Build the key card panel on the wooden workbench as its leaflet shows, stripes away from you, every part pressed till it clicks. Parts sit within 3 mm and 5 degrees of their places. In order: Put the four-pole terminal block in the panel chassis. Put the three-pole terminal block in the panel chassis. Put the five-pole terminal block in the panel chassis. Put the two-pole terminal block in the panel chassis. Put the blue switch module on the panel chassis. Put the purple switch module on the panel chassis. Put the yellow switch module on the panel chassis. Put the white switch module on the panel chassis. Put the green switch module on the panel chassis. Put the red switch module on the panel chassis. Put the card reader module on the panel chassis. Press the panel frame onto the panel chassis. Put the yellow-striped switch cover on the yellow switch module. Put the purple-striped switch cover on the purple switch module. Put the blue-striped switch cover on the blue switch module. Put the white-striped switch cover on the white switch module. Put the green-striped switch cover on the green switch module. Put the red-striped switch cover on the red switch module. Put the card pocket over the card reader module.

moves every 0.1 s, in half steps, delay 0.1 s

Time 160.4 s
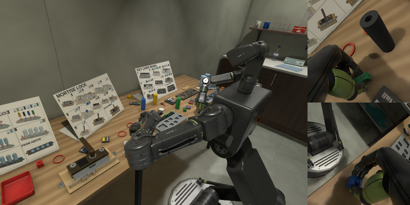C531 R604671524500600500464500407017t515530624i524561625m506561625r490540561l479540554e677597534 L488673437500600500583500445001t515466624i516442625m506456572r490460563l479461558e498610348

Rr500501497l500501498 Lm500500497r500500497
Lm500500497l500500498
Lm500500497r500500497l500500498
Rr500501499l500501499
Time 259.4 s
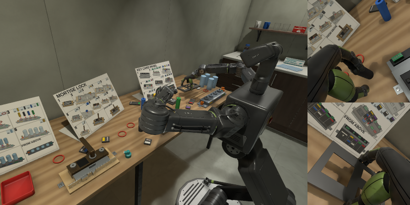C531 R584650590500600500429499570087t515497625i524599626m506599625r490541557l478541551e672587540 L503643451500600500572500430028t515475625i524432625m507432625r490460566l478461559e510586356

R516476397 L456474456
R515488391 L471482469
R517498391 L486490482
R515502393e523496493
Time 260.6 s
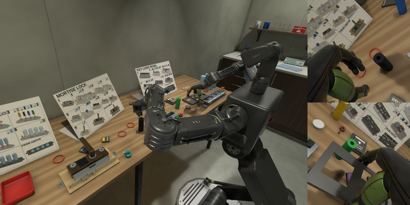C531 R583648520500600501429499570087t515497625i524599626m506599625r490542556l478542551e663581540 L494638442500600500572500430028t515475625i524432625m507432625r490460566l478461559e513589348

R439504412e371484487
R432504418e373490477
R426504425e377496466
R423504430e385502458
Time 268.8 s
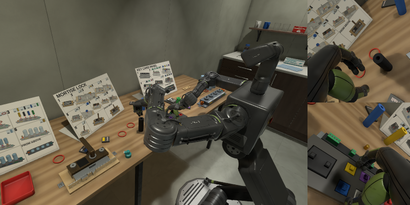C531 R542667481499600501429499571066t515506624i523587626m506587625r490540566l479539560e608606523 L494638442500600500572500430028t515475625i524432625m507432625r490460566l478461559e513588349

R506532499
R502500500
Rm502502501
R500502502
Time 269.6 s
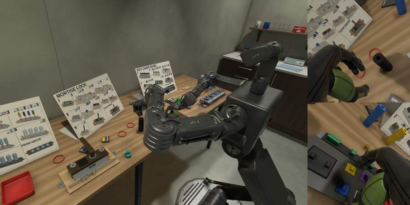C531 R542667481499600501429499571067t515506624i524588626m507589625r490540566l479539560e608606523 L494638442500600500572500430028t515475625i524432625m507432625r490460566l478461559e513588349

R506488501i499500500
R504484501
R502488500m500499500
hold
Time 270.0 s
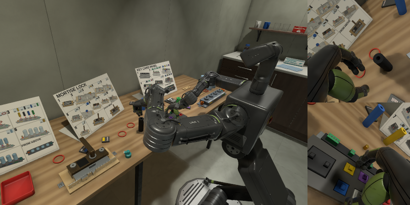C531 R542665481500600500429499571068t515506624i523588626m507589625r490540566l479539560e608605523 L494638442500600500572500430028t515475625i524432625m507432625r490460566l478461559e513588349

hold
R504480501498498500500t500501500i500498500m500498500 L483504497500490500500t500504500i500495500m500495501
R507466507498494500500t500505500i500499500r500500499l500500499 L460510492500476500500t500516500i500483500m500483501
R517468523500478500500t500501500i500499500 L438518488500464500500t500517500i500483500m500483500
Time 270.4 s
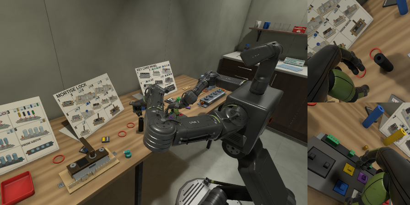C531 R542662481500600500428500570066t515506624i523587626m507587625r490540566l479539560e610603525 L491639442501600500575500434033t515477625i524429625m507429625r490460566l478461559e513589349

R528478539500462500500 L420522486500454500500
R539484553500448500500e593478559 L411524483500448502500
R543488561498442500500r500500501l500500501e610478557 L409524482498446502500
R545490562498438500500e616484548 L407526482498446502500i500499500
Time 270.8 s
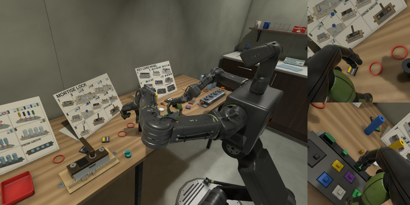C531 R548658491500600500410500544064t515507624i523587626m507586625r490540566l478539559e629599536 L473644438501600500594499465063t515492625i524414625m507414625r490460566l478461559e510589356

R545492562498438500500e611486537 L404528481500446502500e483498548
R546490564498438500500 L404532481500448502500e481500559
R543490563500438500500e586476513 L411532483500450502500e482504563
R541494561500442500500e569482506 L430540486500458502500e485512558
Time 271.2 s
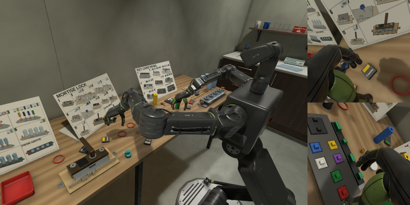C531 R558656505501600500400501498064t515507624i523587626m507586625r490540566l478539560e652594542 L451651434501600500600499504064t515493625i524414625m507414625r490460566l478461559e506589368

R536490558500446502500 L449542490500470502500
R538492556500446500500 L468540494500482502500
R540494557500442500500 L487536498500492502500
R543496559500440500500 L500526498
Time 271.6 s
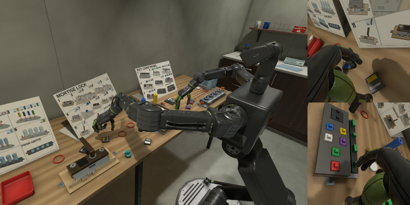C531 R566655518501600500410501457064t515507624i523587626m507586625r490540566l478539560e662596542 L441661432500600500597499524064t515493625i524414625m507414625r490460566l478461559e505593375

R545496562500436500500
R545496562500436500500
R543498561500436500500
R541508559500440500500
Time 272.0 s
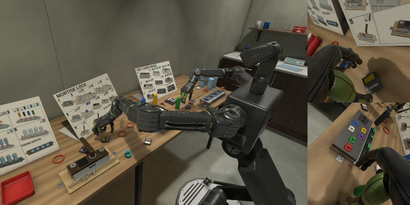C531 R576654532500600500439500421064t515507624i523587626m507586625r490540566l478539560e661601542 L441663432500600500597500525064t515493625i524414625m507414625r490460566l478461559e505594375

R537520554500444498500
R528530537502458498500
R513538516502480498500
R505530503
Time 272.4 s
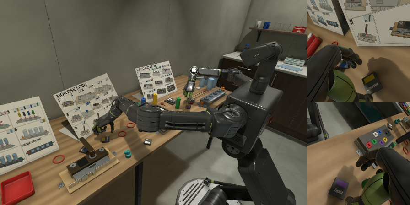C531 R582660542500600499470499405064t515507624i523587626m507586625r490540566l478539560e656605542 L441663432500600500597500525064t515493625i524414625m507414625r490460566l478461559e505594375

R504514499
hold
hold
hold
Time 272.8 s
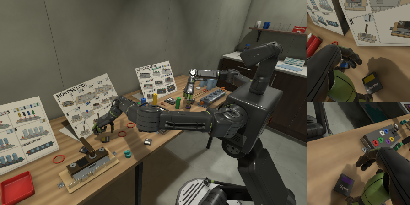C531 R583663542501600500471500404064t515507624i523587626m507586625r490540566l478539560e656606542 L441663432500600500597500525064t515493625i524414625m507414625r490460566l478461559e505594375

hold
hold
R500498498
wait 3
R504510499500500502500e500498500 L502510498
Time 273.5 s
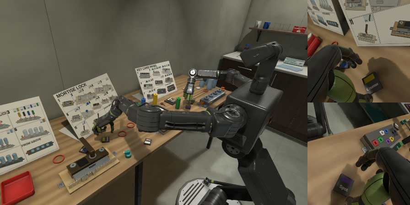C531 R582663542501600500471500404064t515507624i523587626m507586625r490540566l478539560e655606542 L441663432500600500597500525064t515493625i524414625m507414625r490460566l478461559e505594375

R505524497 L504524497
R504534497 L503534495
R504538499t500504500i500496500m500496500 L503536495498498500500t500496500i500504500m499504500
R504534499 L502534498t500495500i500503500m499503500
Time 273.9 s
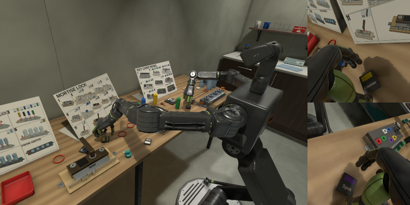C531 R583669542500600500471500404064t515507624i523587626m507586625r490540566l478539560e655608542 L441669432500600500597500525064t515493625i524414625m507414625r490460566l478461559e504596376

R504530499t500501500i500501500m500499500 L502530500500500500500t500497500i500503500m500503500
R502522500t500507500i500498500m500497500r500500499l501500499 L504522499t500494500i499504500m500503500r500500499
R502514500t500501500i501500500m500499500l501500500 L502512500t500499500i500501500m500501500r500500501
R502506498t500506500i500496500m500496500l500500499 L502506500t500501500r500500501
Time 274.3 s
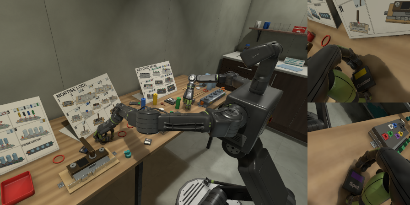C531 R583675542500600500471500404055t515513624i523584626m506582625r490540566l479539560e655611541 L441676432500600500597500525054t515488625i523419625m506418625r490460566l478461559e504599378

Rt500498500i500499500m500501500l500500501
R500502500i500499500l500500501
Rt500505500i500494500m500494500 Lt500495500i500506500m500505500
Rt500510500i500488500m500489500 Lt500497500i500502500m500501500r500500499
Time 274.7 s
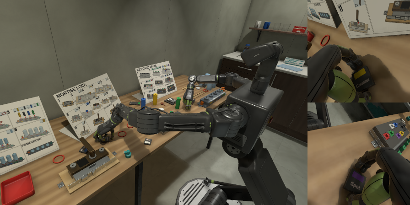C531 R583675541500600500471500404054t515513624i524583626m506582625r490540566l479539560e655611541 L441676432500600500597500525055t515488625i524418625m506418625r490460567l478461560e504599378

Rl500500499 Lt501488499i499506500m500505500r500500497l501500498
R502502500t500505500i500498500m500499500 Lt502479497i499509499m500508499
Rt500513498i499498499m500496498r500500498l500500497 Lt502477496i499511499m500510498r500500497l501500497
Rt501521495i499494498m499492497r500500497l501500497 Lt501481496i499512498m500511498r500500497
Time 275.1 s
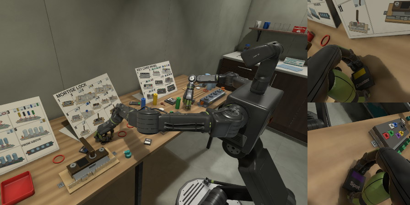C531 R583675542500600500471500404041t515518625i524575626m506574625r490540565l479539559e655611541 L441676432500600500597500525040t516478624i523423625m506424625r490460564l479461558e504599378

Rt501521495i499492498r500500497 Li499513498m500511497r500500497l501500497
Rt501521495i499490498m500488497r500500497l501501497 Lt501482496m500511497r500500497
Rm500488497r500500497 Lr500500497l500500498
Rr500500497l500500498 Lr500499497l500500498
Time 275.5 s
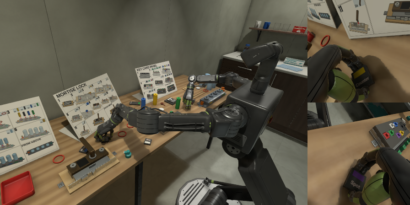C531 R583675542500600500471500404039t515521624i523575625m506574625r490540562l479540556e655611541 L441676432500600500597500525039t516478624i523424625m506425625r490460560l479461555e504599378

Rt501521495r500500497l500500498
R502498498 L505502497r500499498l500499498
R502486498r500501498l500501498 L505488497
R502468498 L506470499
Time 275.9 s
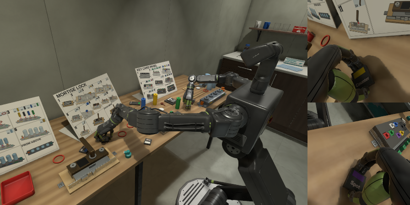C531 R583675542500600500471500404039t515520624i523574625m506574625r491540558l479540553e655611541 L441676432500600500597500525039t516479624i523425625m507425625r490459558l479460552e504599377

R503446495500504502500 L515450501500504500500t501480495r499499499l500499499e503474485
R506434489500512502500r499501499l500501499 L531444502500508500500e505470474
R508430480500526500500e540466504 L560456504500512500500e507476464
R509434474498538500500e549466502 L587472509500518500500r500498499l500499500
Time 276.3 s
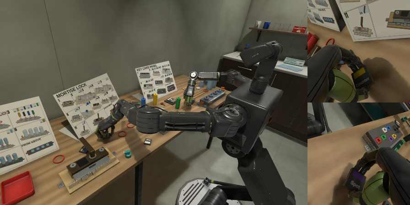C531 R583664540499600501465500406039t515520624i523574625m506574625r490541557l478541552e661605542 L446666432500600500598500521039t515479624i523425625m507425625r490459557l478459551e505593371

R507446476498534500500r500501499 L602482512500522500500
R507464484498524500500 L602486512500524498500
R504480491 L603488514500524498500
R502492498500504500500 L603488516500524498500
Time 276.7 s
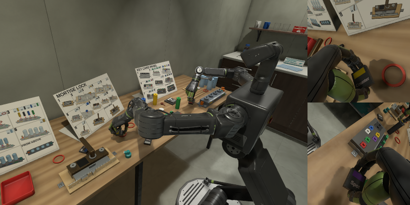C531 R585653536499600500445500417039t515520624i523574625m506574625r490542556l478541551e668601542 L468662435500600500600500504039t515479624i523425625m507425625r490457556l478458551e507592363

L604488518500524498500e503492493
L602488522500526498500e500490502
L600488529500526498500e497492513
L597488535500526500500e492492530
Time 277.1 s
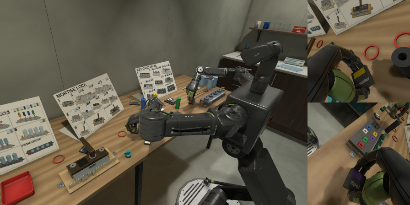C531 R585653536500600500444500417039t515520624i523574625m506574625r490542556l478541551e668601542 L490660439500600500599500485039t515479624i523425625m507425625r490457556l478458551e507591363

L593486544500528500500e489488545
L588486552500530498500e489488555
L582488561500530498500e492486571
L575486568500530498500e494482579
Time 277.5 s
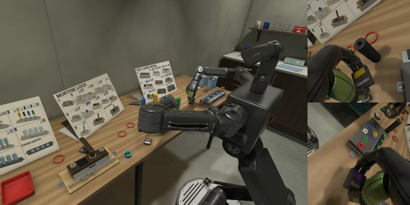C531 R585653536500600500444500417039t515520624i523574625m506574625r490542556l478541551e668601542 L510657450500600500593500464039t515479624i523425625m507425625r490457556l478458551e505588375

L568484574500530498500e499484584
L561486581500530500500e501486586
L559492582500530500500e507492586
L556494583500528500500e511496584
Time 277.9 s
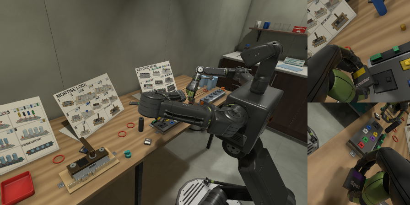C531 R585653536500600500444500417039t515520624i523574625m506574625r490542556l478541551e668601542 L525655467500600499583500444039t515479624i523425625m507425625r490457556l478458551e506585394

L549508572502524500500e513508575
L540524555502520500500e510516557
L522534528502512500500e504518532
Rt500521495i500491499r500501499 L506532507502504500500
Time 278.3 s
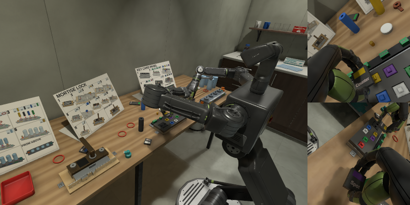C531 R585653536500600500444500417039t515520624i523574625m506574625r490542556l478541551e668601542 L535658482500600499572499430039t515479624i523425625m507425625r490457556l478458551e508587407

L499520496
hold
hold
hold
